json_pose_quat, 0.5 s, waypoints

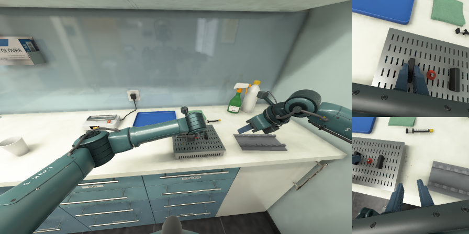R 497 -303 147, 49 23 -84, 43 -90 1, 30. L 550 -65 70, 60 4 -80, 6 -100 -1, 11. Base. Head -1 34. Camera 118 -2 468, 83 -2 -55, -3 -100 0
{"right": {"position": [0.497, -0.303, 0.147], "rotation": [0.059, -0.936, -0.212, -0.275], "gripper": 0.030}, "left": {"position": [0.550, -0.065, 0.070], "rotation": [0.013, -0.949, -0.029, -0.314], "gripper": 0.011}, "base": [0.000, 0.000, 0.000], "head": [-0.026, 0.587]}

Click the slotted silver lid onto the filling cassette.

{"right": {"position": [0.497, -0.303, 0.148]}, "left": {"position": [0.550, -0.065, 0.041], "rotation": [0.011, -0.949, -0.029, -0.315], "gripper": 0.000}, "head": [-0.023, 0.585]}
